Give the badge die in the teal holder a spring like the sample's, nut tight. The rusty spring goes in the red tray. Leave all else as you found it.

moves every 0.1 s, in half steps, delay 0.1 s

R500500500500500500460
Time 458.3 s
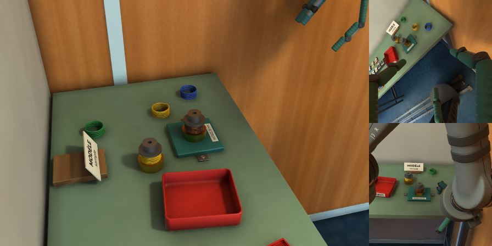C536 R578596475441579484477502597128e621485459

R492500495496504498460
R475500486492510497460
R450500469484518493460
R427502455473526490460
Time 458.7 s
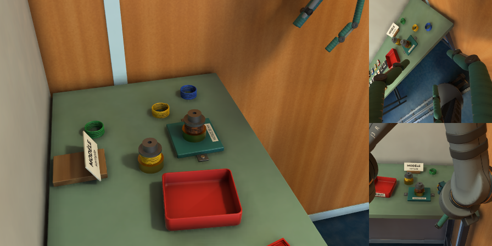C536 R573596472442580483485509598105e616484457

R412502445467532486460
R408502444467536484464
R408502444467536484500
R408500442467536484500
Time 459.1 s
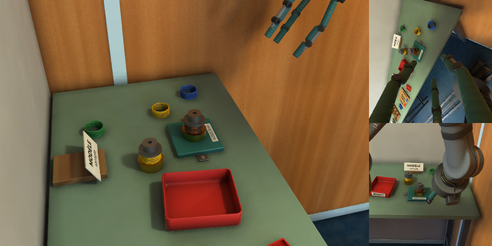C536 R553597460446581478512534593069e601484450

R410500444469536484500
R408500444469538482500
R414502447471536484500
R421500451473532486500
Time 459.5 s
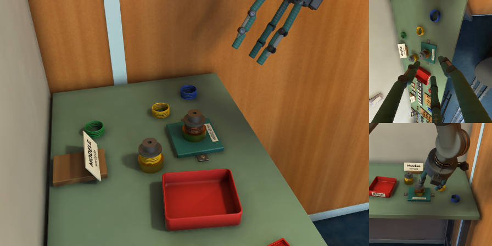C536 R533597447450582473540550576060e587486442

R437500462479526487500
R458500475485518491500
R479500487492510497500
hold
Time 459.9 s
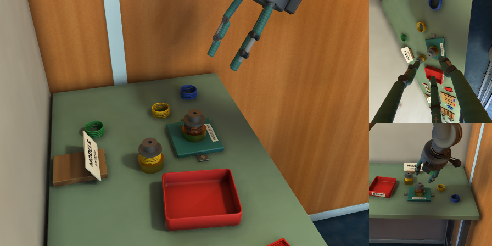C536 R523597441452582470554555563060e580487438

hold
hold
R498500500502500500500
R494506496508494497500
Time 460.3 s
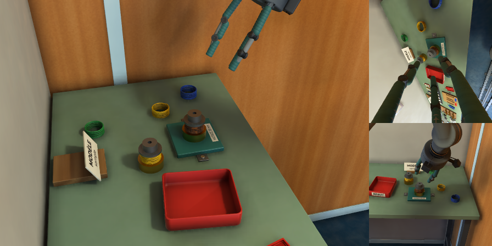C536 R523597441451582470554555563060e580487438

R488514493514486495500
R477524485523474488500
R469534480531466482500
R462538476535460480500
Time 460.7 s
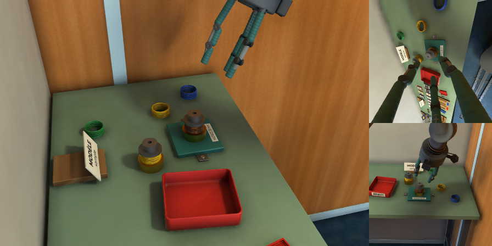C536 R519602438463590476545540580060e573489432

R460538476535458480500
R463536478533456478500
R463536478531454476500
R465540480526456474500
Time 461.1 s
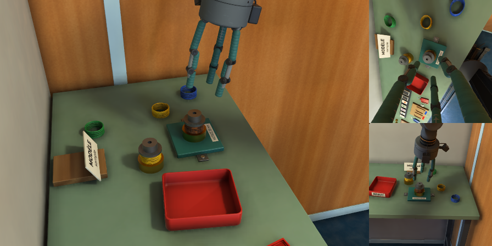C536 R510610433485598490519513597060e559496422

R467546482524460474500
R477552489517472483500
R490552495508486494500
R500542500
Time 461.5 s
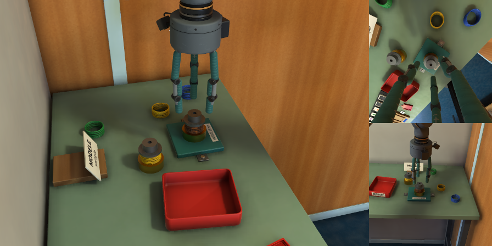C536 R505621430500600500499500600060e547508416

R502526502
R502512502
R500504500
hold
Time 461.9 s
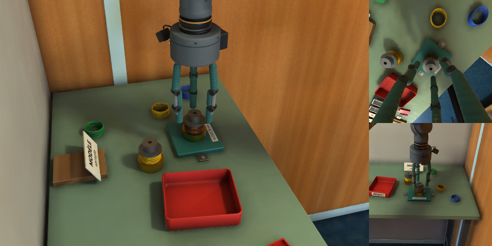C536 R505624430499600500499500600060e546510416

hold
R502502500500500500460
R504504500500500500460
R504504500500500500460
R502502500500498500463
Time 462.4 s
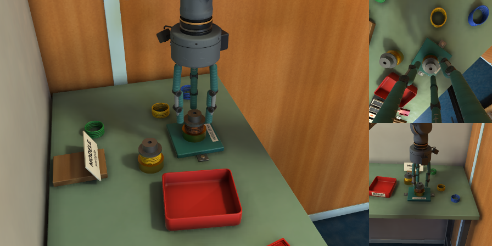C536 R506625430499600500499500600050e546510416

R500500500500486500500
R500500500500468500500
R500500500500444500500
R500500498500422500500
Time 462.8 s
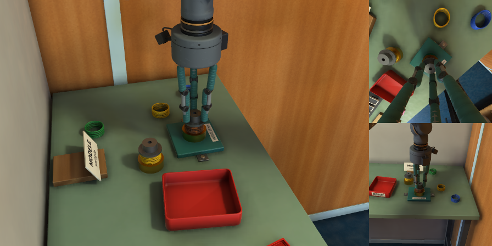C536 R506625431499600500482500598030e546510417

R500500498500404500500
R500500498500396500500
R502498498500392500500
R502498498500390500500
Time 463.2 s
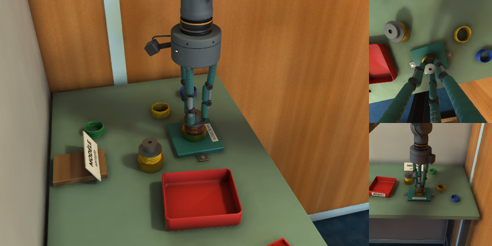C536 R506625430499600500422500562029e547510418

R502498498500390500500
R502498500500392500500
R502500500500390500500
R502500500500392498500
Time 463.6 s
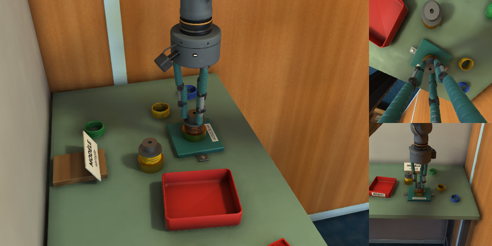C536 R505625430500600500401500485029e547510419

R502500500500390498500
R502500500500390500500
R502500500500392500500
R502500500500390500500
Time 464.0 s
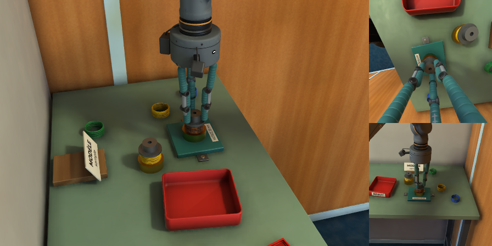C536 R505625430500600500444500417029e548511420

R502498500500392498500
R502498502500390498500
R502498502500390500500e509504509
R502498502500390500500
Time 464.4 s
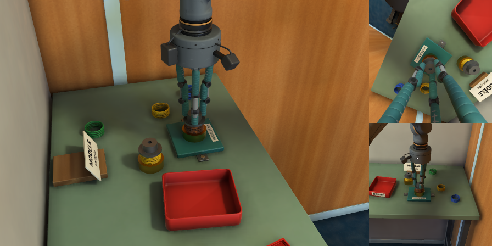C536 R506625430500600500522500402029e549511421

R502500502500390498500
R502500502500392498500
R500500502500390500500
R500500502500390500500
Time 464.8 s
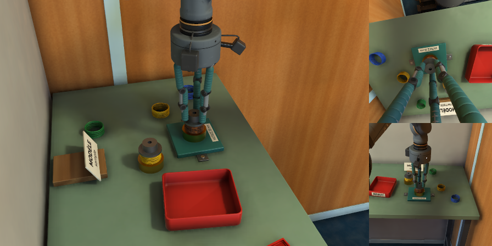C536 R506625430500600500586500449029e550512422

R500500502500390500500
R500500502500392500500
R500500500500390500500
R500500500500394500500
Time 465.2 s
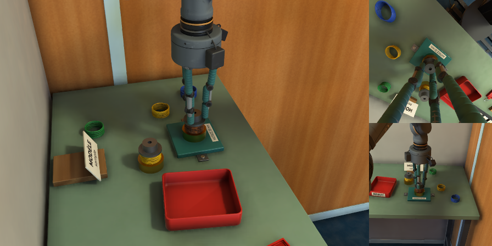C536 R506625430499600500596500528029e550512423

R500500500500416500500
R500500500500442500500
R500500500500468500500
hold
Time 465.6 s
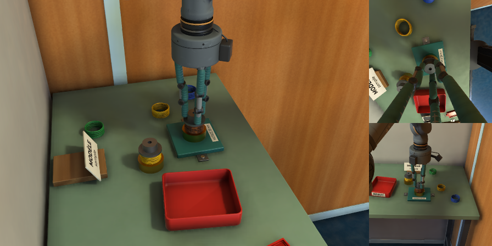C536 R506625430499600500566500575029e551513423

hold
R500500500500516500510
R500500500500534500500
R500500500500556500500
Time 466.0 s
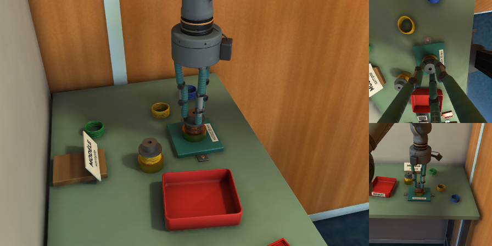C536 R506625430499600500571500571033e551513423

R500500500500576500500
R500498500500592500500
R500498500500604500500e500500500
R500500500500608498500
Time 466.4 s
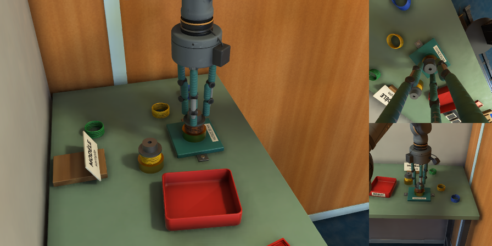C536 R506625430499600500598500519040e550512423

R500502500500608500500
R498500500500608500500
R500500498500606500500
R500500500500606500500
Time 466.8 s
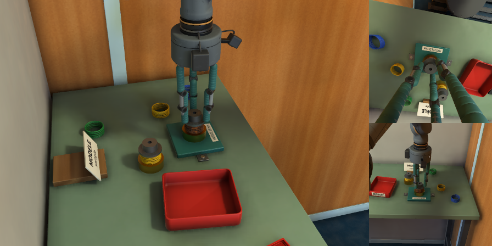C536 R506625430500600500581500442040e549512422

R500500500500608500500
R500500500500608500500
R500500500502608500500
R500500500502608498500
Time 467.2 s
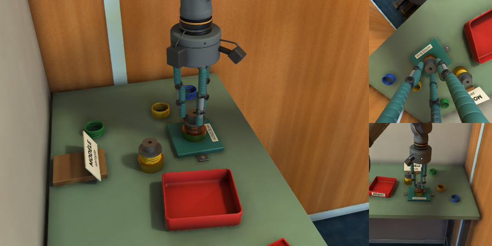C536 R506625430500600500514500401040e548511421

R500500500500606500500
R500500500500608500500
R502500500500608500500
R500500500502608500500
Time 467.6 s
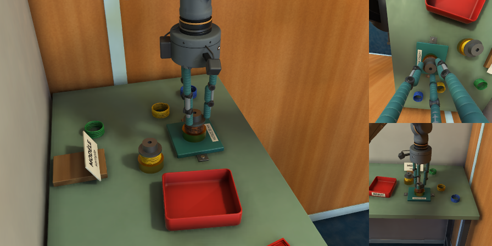C536 R506625430501600499438500421040e547511420

R500500500502608500500
R500500500500608500500e500498500
R500500500500606500500
R500500502500606500500
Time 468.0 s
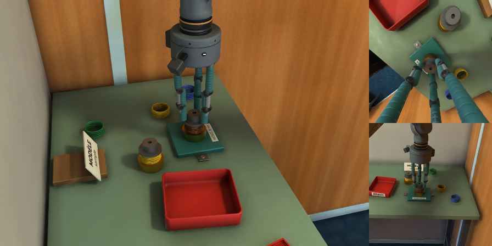C536 R506625430500600499400500490040e547510419

R500500498502606500500
R500500498502608500500
R498500498500608500500
R500500502500608500500
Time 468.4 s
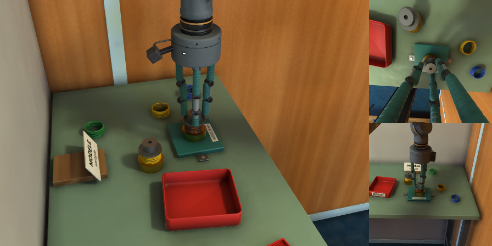C536 R506625430500600500424500565040e547510418

R500500502502606500500
R500500500502606500500
R500498498500604500500
R500500500500584500500
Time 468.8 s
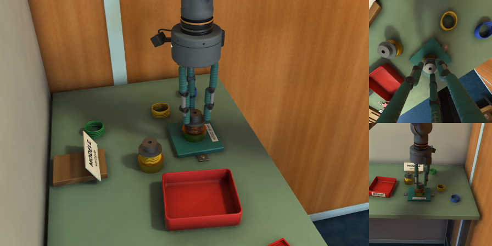C536 R506625430499600500494500600040e546510416

R500500500500558498500e498502502
R500500500500530498500
hold
hold
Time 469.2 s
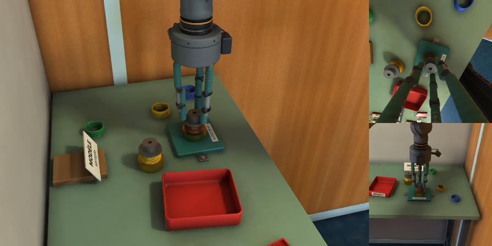C536 R506625431500600500530500595040e546510416

R500500498
hold
hold
R500500500500486500481
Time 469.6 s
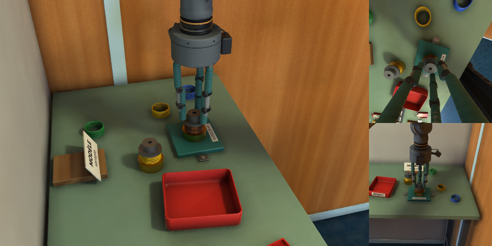C536 R506625430500600500530500595040e546510416

R500500500500466500500
R500500500500442500500
R500500500500422500500
R500500500500406502500
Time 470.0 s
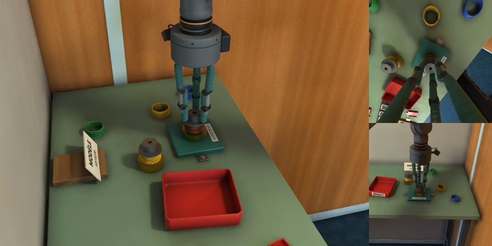C536 R506625430500600500499500600030e546510417

R500500500500396502500
R500500500500390500500
R500500500500390500500
R500500500498390500500
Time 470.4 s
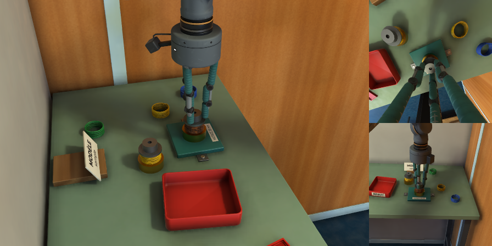C536 R506625430500600500428500570030e547510418

R500500500498392500500
R500500498500390500500
R500500498500390500500
R500500498498392500500
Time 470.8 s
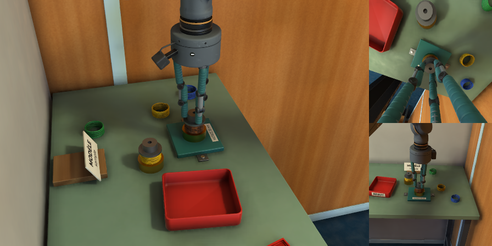C536 R506625430500600500400500496029e547510419

R502500498498390500500
R502500498500390500500
R502500498500390500500
R502500498500388498500
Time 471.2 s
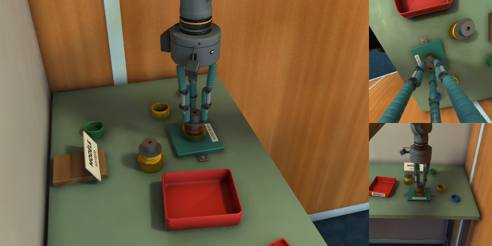C536 R506625430500600500435500424029e548510420

R502500500500390498500
R502500500498392498500
R502500500498390498500e509506509
R502500500500390500500
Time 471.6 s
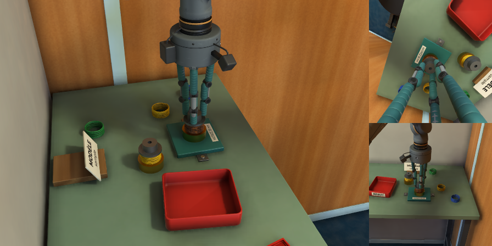C536 R505625430500600500512500401029e549511421

R502500500500390500500
R502500500500392500500
R502500500500390500500
R502500502500392500500
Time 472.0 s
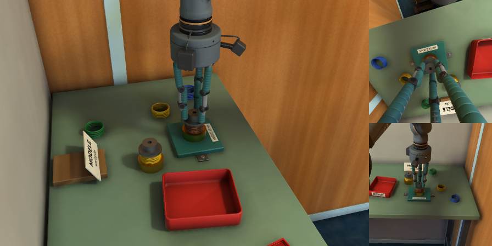C536 R505625430500600500581500441029e550512422

R502500502500392498500
R502500502500390498500
R502500502500392500500
R502500502500390500500
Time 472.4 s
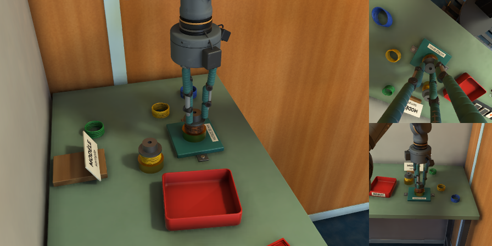C536 R506624430500600500598500519029e550512422

R502500502500396500500
R500500502500416500500
R500500502500440500500
R500500502500468500500
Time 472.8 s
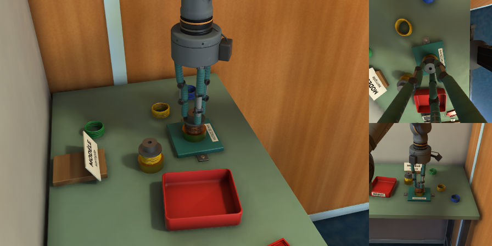C536 R506624430500600500564500577030e551513423

hold
hold
R500500502500516500510
R500500502500534500500
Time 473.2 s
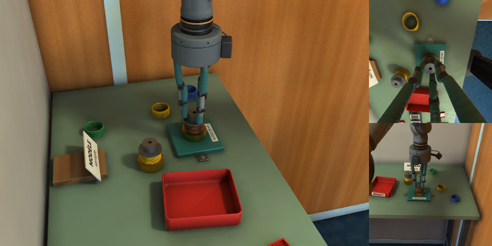C536 R506624430500600500557500582030e551513423

R500500500500558500500
R500500498500578500500
R500500498500596500500e500502500
R498500498500604500500
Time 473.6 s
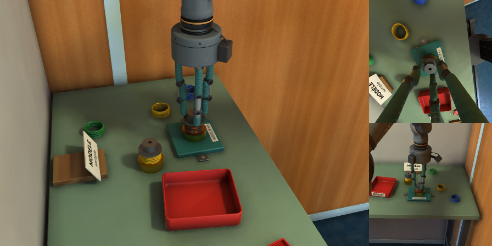C536 R506625430500600500589500546040e550512423

R500500500500610500500
R500500500500610500500
R500500500500608500500
R500500500500610500500
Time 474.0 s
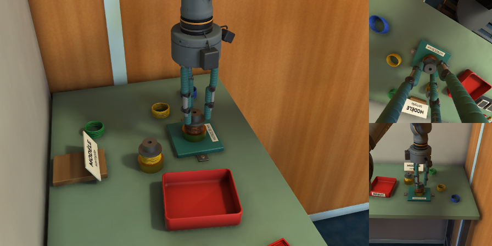C536 R506625430500600500594500467040e550512422

R500500500500612500500
R500500500500610498500
R500500500500610498500
R500500500502610500500
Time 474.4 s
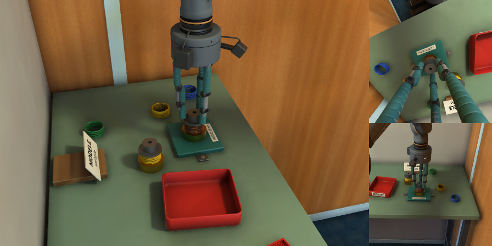C536 R506624430501600500540499408040e549512421

R500500500502608500500
R500500500500610500500
R500500500500610500500
R500500500502610500500
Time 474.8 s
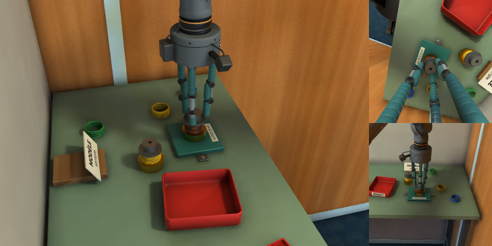C536 R506625430500600499460500409040e548511420

R500500500502610500500e502498500
R500500500500608500500
R500500502500608500500
R500500500500610500500
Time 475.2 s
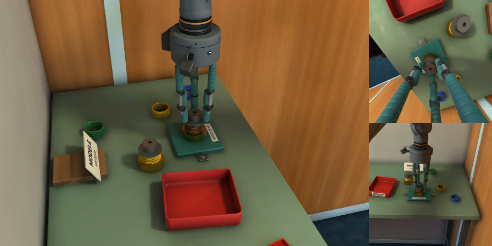C536 R506625431500600499406500467040e548511420

R498500498502610500500
R500498498502610500500
R500498500500608500500
R500500500500610500500
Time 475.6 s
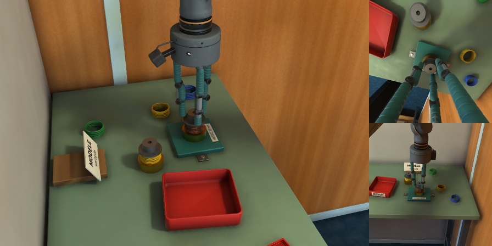C536 R506624430500600500412500547040e547510419

R500502500502610500500
R500500500502610500500
R500500500500610500500
R500500500500606500500
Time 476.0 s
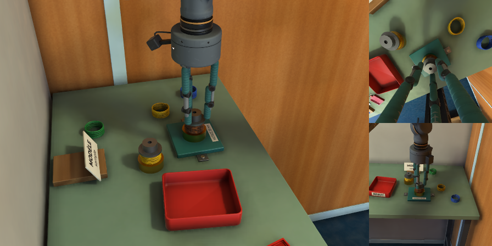C536 R506624430499600500475500597040e547510417

R500500500500584498500
R500500500502558498500
R500500500502530500500
hold
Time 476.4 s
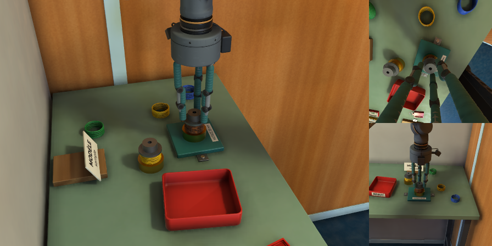C536 R506625430500600500530500595040e546510415

hold
hold
R500500500500484500481
R500500500500466500500
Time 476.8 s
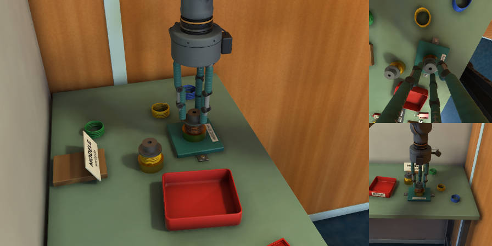C536 R506624430500600500530500595040e546510415

R500500500500444500500
R500500500500422500500
R502500500498406500500
R502500500498396500500
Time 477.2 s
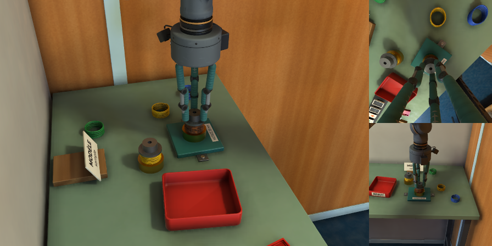C536 R506624430499600500482500598030e547510416

R502500500500390500500
R500500500500388500500
R500498500500390500500
R500498500500390500500
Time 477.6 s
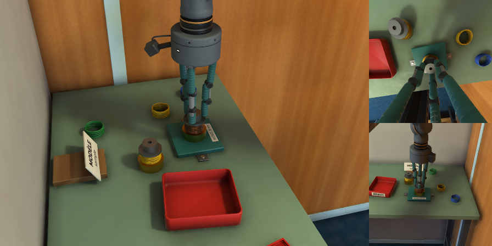C536 R506624430500600500416500555030e547510418

R500498500500390500500
R500498500500390500500e505504514
R500498500500390500500
R500498500498390500500
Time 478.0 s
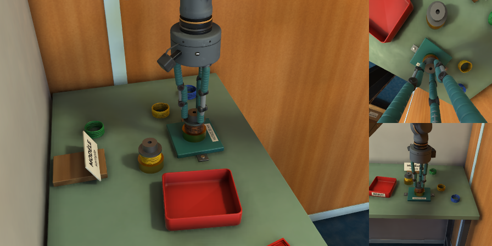C536 R506624430500600500403500476030e548510420

R500498500498388500500
R500498500500390500500
R500498500500390500500
R500498500498390500500
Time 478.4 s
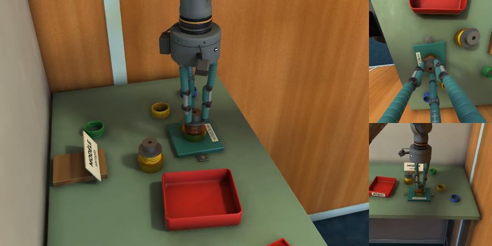C536 R506624430500600500451500413030e548511421

R500498500498390500500
R500496500500392500500
R502496500500390500500
R502496500500388500500
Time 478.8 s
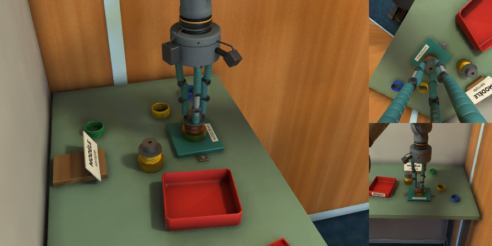C536 R506624430500600500531500405030e549511422

R502496500500388500500
R502496500500390500500
R502496500500390500500
R502496500500390500500
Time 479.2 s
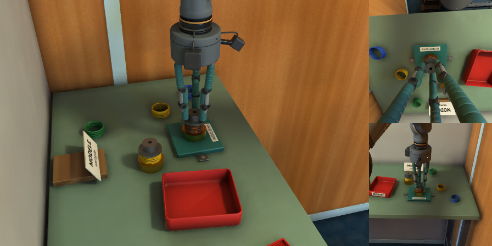C536 R506624430500600501591501458029e550512422

R502496500500390498500
R502496500500390498500
R502496500500390500500
R502496500500394500500
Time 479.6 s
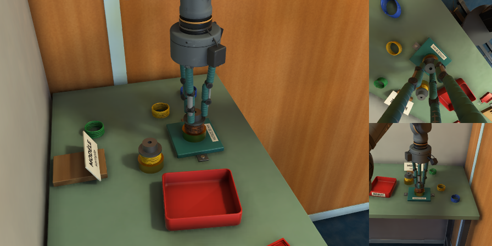C536 R505624430500600501592500538029e551512423

R502496500500416500500
R502496500500442500500
R502496500500468500500
hold
